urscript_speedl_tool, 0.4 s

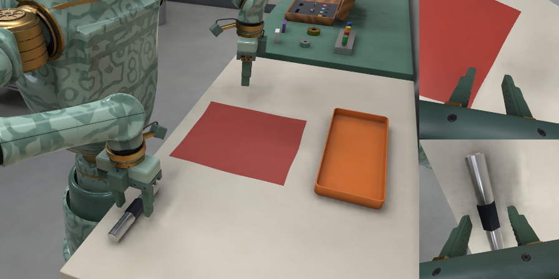R -150 564 558, -1 100 0, 92 1 -39, 54. L 98 482 951, 0 100 1, 18 -1 98, 40. Base. Camera 591, 0 59 81, 100 0 0

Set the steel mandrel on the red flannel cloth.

speedl(in_tool([-0.001, 0.000, 0.030, 0.00, 0.00, 0.00]), a=5) # right
rq_move(130) # right
speedl(in_tool([0.000, 0.000, 0.000, 0.00, 0.00, 0.00]), a=5) # left
rq_move(162) # left
set_base([0.000, 0.000, 0.000])
